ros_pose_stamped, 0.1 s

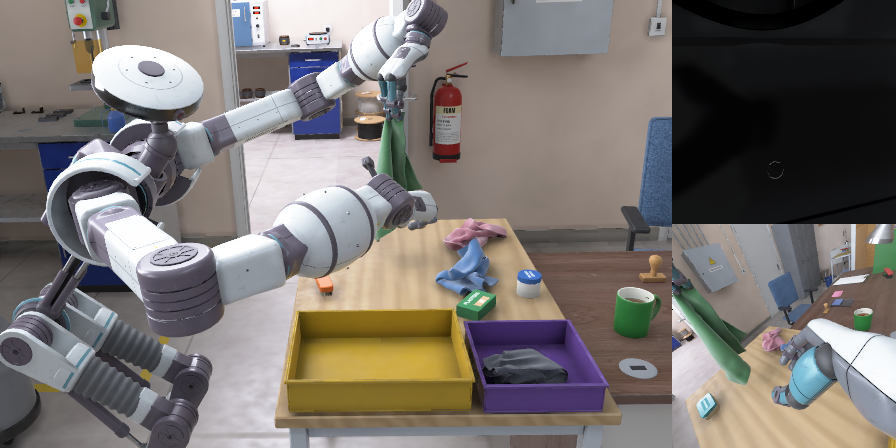R 724 -98 209, -28 72 -64, 93 36 0, 42, tips 22 27 153, 30 90 154, 6 89 155. L 729 139 406, 0 0 -100, 57 82 0, 0, tips 24 -45 154, 32 -63 155, 7 -59 154. Base. Camera 621 -1490 757, -3 93 -37, 100 2 -3
right_pose: {position: {x: 0.7241, y: -0.0982, z: 0.2089}, orientation: {x: -0.510, y: -0.747, z: -0.240, w: 0.353}}
right_gripper: {position: 0.0418}
right_thumb: {thumb_x: 0.0215, thumb_y: 0.0273, thumb_z: 0.1534}
right_index: {index_x: 0.0297, index_y: 0.0897, index_z: 0.1543}
right_middle: {middle_x: 0.0059, middle_y: 0.0893, middle_z: 0.1546}
left_pose: {position: {x: 0.7292, y: 0.1387, z: 0.4056}, orientation: {x: -0.298, y: -0.954, z: -0.001, w: 0.001}}
left_gripper: {position: 0.0000}
left_thumb: {thumb_x: 0.0242, thumb_y: -0.0446, thumb_z: 0.1540}
left_index: {index_x: 0.0317, index_y: -0.0634, index_z: 0.1553}
left_middle: {middle_x: 0.0065, middle_y: -0.0593, middle_z: 0.1540}
base: {forward: 0.0000, left: 0.0000, turn_left: 0.000}

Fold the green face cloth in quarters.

right_pose: {position: {x: 0.7510, y: -0.0804, z: 0.2160}, orientation: {x: -0.486, y: -0.761, z: -0.231, w: 0.363}}
right_gripper: {position: 0.0358}
right_thumb: {thumb_x: 0.0215, thumb_y: 0.0343, thumb_z: 0.1524}
right_index: {index_x: 0.0297, index_y: 0.0867, index_z: 0.1543}
right_middle: {middle_x: 0.0059, middle_y: 0.0873, middle_z: 0.1546}
left_pose: {position: {x: 0.7297, y: 0.1390, z: 0.4053}, orientation: {x: -0.299, y: -0.954, z: -0.001, w: 0.001}}
left_gripper: {position: 0.0006}
left_thumb: {thumb_x: 0.0250, thumb_y: -0.0763, thumb_z: 0.1411}
left_index: {index_x: 0.0281, index_y: -0.0415, index_z: 0.1455}
left_middle: {middle_x: 0.0069, middle_y: -0.0516, middle_z: 0.1489}
